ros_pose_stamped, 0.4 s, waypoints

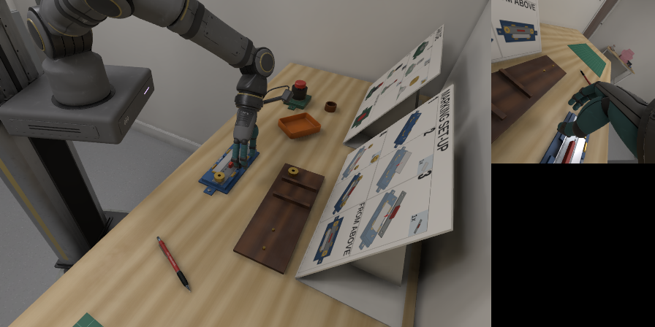R 494 -125 80, 12 -5 -99, -35 -94 1, 36, tips 13 15 104, 18 64 105, 4 63 105. Camera 512 -654 539, -3 74 -67, 100 8 4
pose: {position: {x: 0.4940, y: -0.1255, z: 0.0803}, orientation: {x: 0.982, y: -0.178, z: 0.064, w: 0.015}}
gripper: {position: 0.0360}
thumb: {thumb_x: 0.0128, thumb_y: 0.0152, thumb_z: 0.1043}
index: {index_x: 0.0181, index_y: 0.0641, index_z: 0.1052}
middle: {middle_x: 0.0038, middle_y: 0.0635, middle_z: 0.1053}

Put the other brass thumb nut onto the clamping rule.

pose: {position: {x: 0.5433, y: -0.1124, z: 0.0804}, orientation: {x: 0.989, y: 0.130, z: 0.068, w: 0.015}}
gripper: {position: 0.0361}
thumb: {thumb_x: 0.0132, thumb_y: 0.0152, thumb_z: 0.1046}
middle: {middle_x: 0.0038, middle_y: 0.0632, middle_z: 0.1052}
